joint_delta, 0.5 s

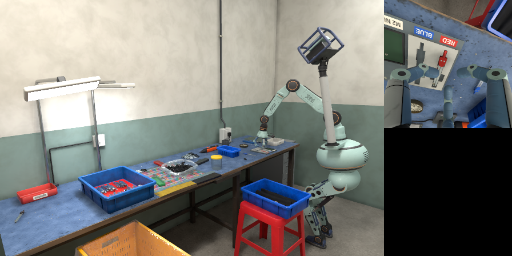R joints -21 34 105 -6 26 -52, 449 190 50, 8 5 -100, 21 98 7, 37, tips 0 -27 133, 23 13 133, -22 13 132. Torso joints 186. Base. Camera -689 2052 622, 72 -67 -18, -68 -73 -3

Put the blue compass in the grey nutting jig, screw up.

R479507451496546846499t500501500i499500500m500500500 B500500500
